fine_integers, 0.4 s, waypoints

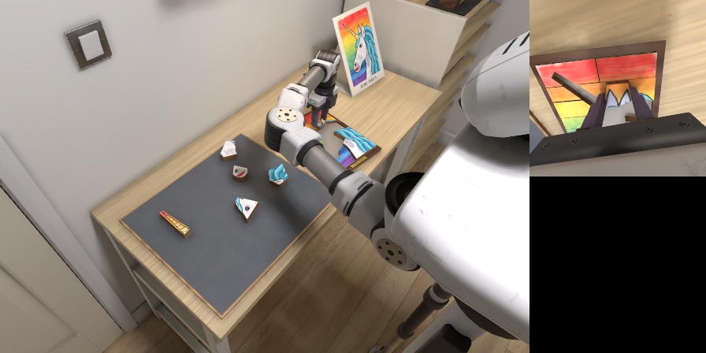R 714 -401 41, 0 -1 -100, -2 -100 1, 43. Base. Camera 188 458 842, 45 -49 -74, -74 -67 0
71365,-40099,4084,31345,-253,43,4264,0,0,0

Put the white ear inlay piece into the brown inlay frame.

71392,-40089,3463,31336,-250,39,3268,-13,-14,0
